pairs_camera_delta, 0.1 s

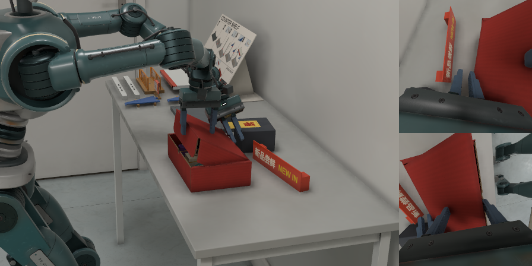R -5 -10 1920, -6 94 35, -96 4 -28, 75. L 113 15 2005, 40 90 -17, -92 38 -14, 15. Base. Camera 1594, 1 -93 -36

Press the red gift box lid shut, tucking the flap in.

R: position x=+3 y=+1 z=+0 rotation rx=+0.1 ry=+0.2 rz=-0.4 grip=-1 | L: position x=-3 y=+4 z=+0 rotation rx=+0.0 ry=+0.1 rz=+0.9 grip=+1
